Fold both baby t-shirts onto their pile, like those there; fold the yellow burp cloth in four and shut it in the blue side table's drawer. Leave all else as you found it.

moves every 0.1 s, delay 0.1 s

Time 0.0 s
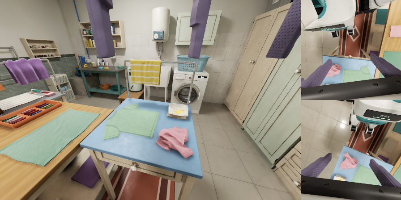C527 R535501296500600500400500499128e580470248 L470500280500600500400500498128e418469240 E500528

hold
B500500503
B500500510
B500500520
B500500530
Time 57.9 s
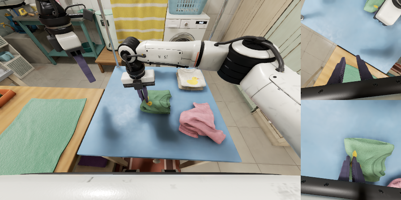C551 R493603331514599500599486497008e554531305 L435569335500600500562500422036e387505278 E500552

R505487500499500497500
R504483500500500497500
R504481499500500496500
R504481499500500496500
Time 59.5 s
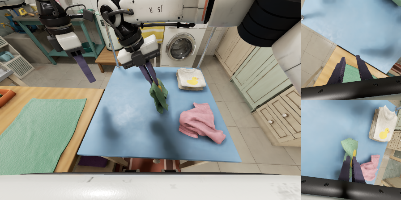C551 R506572332540592502592460503007e547505299 L435569335500600500562500422036e387505278 E500552

R513484504500496494500e495483491
R514486505500493495500e501486493
R515488506501489495500
R516489508502488496500
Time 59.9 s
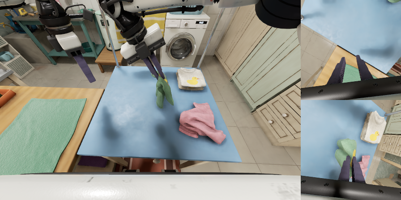C551 R512565334547588507587453512007e546497296 L435569335500600500562500422036e387505278 E500552

R516491509501488497500
R517492510501488497500
R517492510501487496500
R517491510501487496500
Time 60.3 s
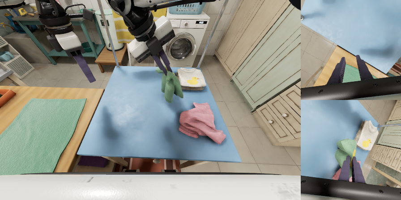C551 R519561338549586518581448527007e552493294 L435569335500600500562500422036e387505278 E500552

R517492509502488496500
R517492509502488497500
R517492510501487497500
R517492510501487496500
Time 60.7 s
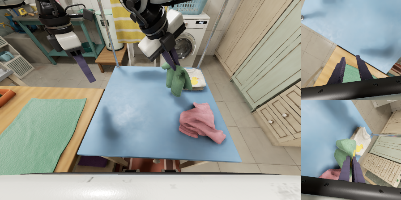C551 R527558342548582529572443540007e560490293 L435569335500600500562500422036e387505278 E500552

R517492510501488496500
R516493510501488497500
R516494511502488497500
R516495511502488497500
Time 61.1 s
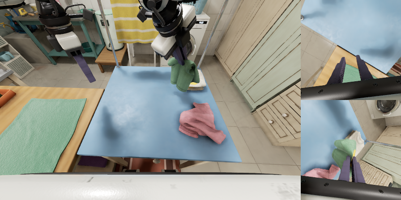C551 R534555347546579540560439552007e569487290 L435569335500600500562500422036e387505278 E500552

R515497511502487498500
R514499512502487499500
R514499512502488499500e528506495
R514499513502488499500e528507495
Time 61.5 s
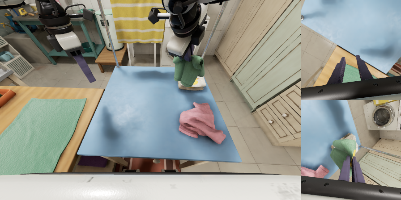C551 R541554352539577551547436560007e580487288 L435569335500600500562500422036e387505278 E500552

R514500513502487499500e527506492
R514500512502487499500e526506491
R514500512502488499500e526506490
R514500513502488499500
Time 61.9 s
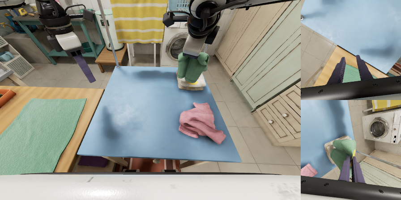C551 R547554358529574560534433566006e592490285 L435569335500600500562500422036e387505278 E500552

R514500513502487499500
R515500513502487499500
R515500512502487499500
R514499512502488499500
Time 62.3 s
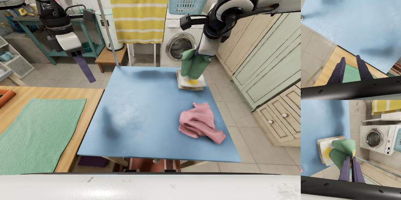C551 R554554363518572567519431570006e604494280 L435569335500600500562500422036e387505278 E500552

R514499513502488499500
R514500513503487499500
R513500512503488499500
R508499507501493499500
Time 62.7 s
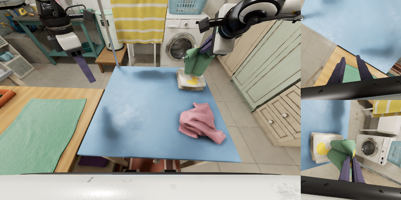C551 R560554369505570572505428569006e613500274 L435569335500600500562500422036e387505278 E500552

hold
hold
R500500500
hold
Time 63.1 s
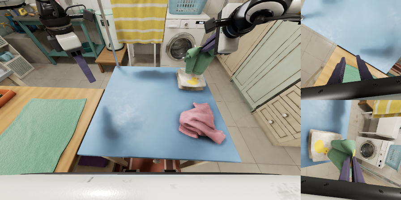C551 R561553370503569572502428569006e616502273 L435569335500600500562500422036e387505278 E500552

hold
hold
hold
hold
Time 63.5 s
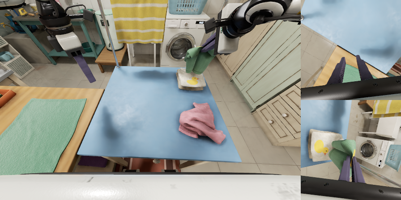C551 R561553370503569572502428569006e616502273 L435569335500600500562500422036e387505278 E500552

hold
hold
hold
hold
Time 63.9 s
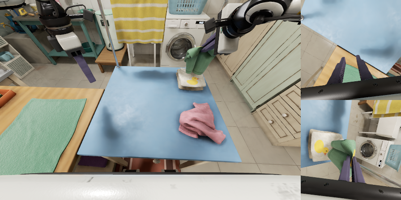C551 R561554370503569572502428569006e616502273 L435569335500600500562500422036e387505278 E500552

hold
hold
hold
hold
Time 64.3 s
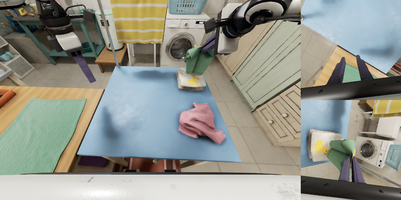C551 R561554370503569572502428569006e616502273 L435569335500600500562500422036e387505278 E500552

hold
hold
hold
hold
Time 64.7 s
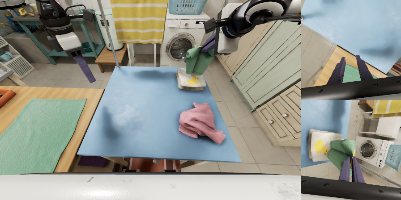C551 R561554370503569572502428569006e616502273 L435569335500600500562500422036e387505278 E500552

hold
hold
hold
hold
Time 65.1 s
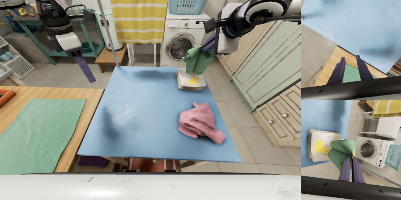C551 R561554370503569572502428569006e616502273 L435569335500600500562500422036e387505278 E500552

hold
hold
hold
hold
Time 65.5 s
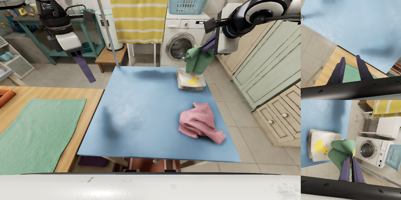C551 R561554370503569572502428569006e616502273 L435569335500600500562500422036e387505278 E500552

hold
hold
hold
hold
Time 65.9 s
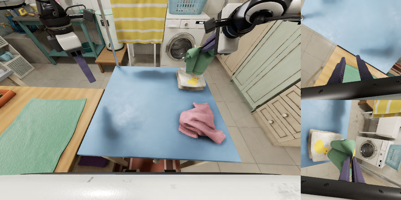C551 R561554370503569572502428569006e616502273 L435569335500600500562500422036e387505278 E500552

hold
hold
hold
hold
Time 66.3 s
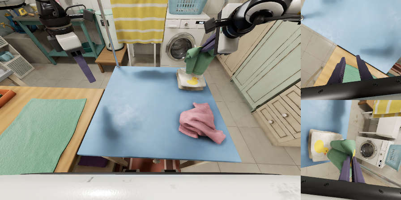C551 R561554370503569572502428569006e616502273 L435569335500600500562500422036e387505278 E500552

R500501504
R500502509
R500503513501500500500
R500503514
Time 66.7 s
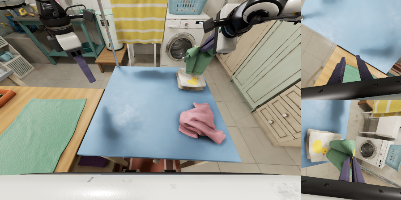C551 R561554373503569572502428569006e615502274 L435569335500600500562500422036e387505278 E500552

R501503516501499500500
R501503517e493500507
R501504518501500500500e492499508
R501503518
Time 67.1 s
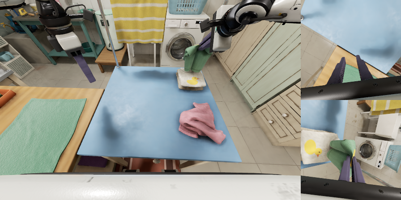C551 R561556380502569573502427569006e612503277 L435569335500600500562500422036e387505278 E500552

R501503518501500500500
R501504517
R500503516502500500500
R500503515
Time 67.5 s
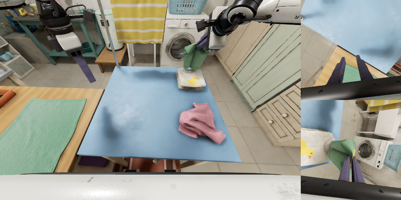C551 R562558388502568573502427568006e609504281 L435569335500600500562500422036e387505278 E500552

R501502513
R500502510
R500504505
R500506500
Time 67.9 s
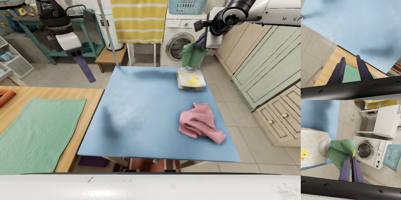C551 R562559393503567574502426567006e606505284 L435569335500600500562500422036e387505278 E500552

R501507499
R500507498
R500505496
R500502492
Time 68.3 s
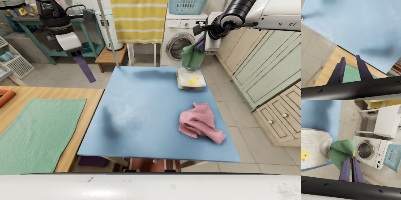C551 R562562393503567574502426567006e606507285 L435569335500600500562500422036e387505278 E500552

R500502485
R499503480
R499504478e510497489
R499505478
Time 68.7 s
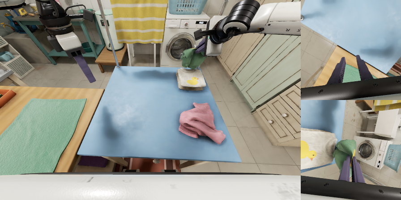C551 R562563386503567574502426567006e610507282 L435569335500600500562500422036e387505278 E500552

R499507478
R499509479
R500510480
R500511480
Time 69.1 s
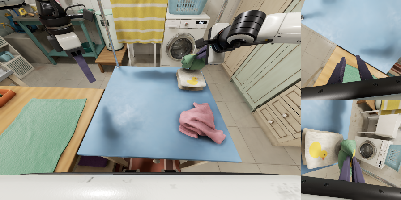C551 R561566376503567574502425567006e614507277 L435569335500600500562500422036e387505278 E500552

R499512481
R499514482
R499515483
R500516484e505504496
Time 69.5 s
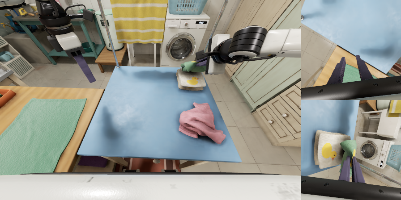C551 R561572368503567574502425567006e618510275 L435569335500600500562500422036e387505278 E500552

R500517486e504504497
R499516488e504506498
R500510492e502504499
R500503497
